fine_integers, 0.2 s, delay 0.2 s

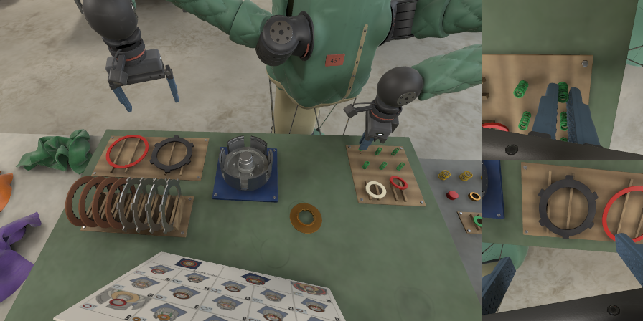R 326 -665 232, 0 0 -100, 0 -100 0, 110. L 485 -96 55, 0 0 -100, -86 51 0, 11. Camera 839 -536 629, -56 10 -82, 24 97 -5
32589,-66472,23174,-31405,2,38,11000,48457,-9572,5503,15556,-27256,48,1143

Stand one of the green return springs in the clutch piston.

32659,-66627,23054,-31388,-1,38,11000,48082,-18375,9534,15548,-27266,49,0
